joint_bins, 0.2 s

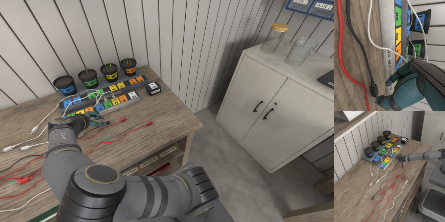R joints -82 47 -60 94 -17 43 31, 513 162 33, 3 -66 -75, 100 5 0, 13, tips 13 21 105, 13 58 105, 6 37 62. Torso joints 481. Base. Head -30 49. Camera 7 120 570, 57 -34 -75, -51 -86 0

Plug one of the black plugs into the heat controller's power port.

129 135 130 129 127 125 132 42 128 128 128 128 128 128 128 128 128 128 128 128 128 128 128
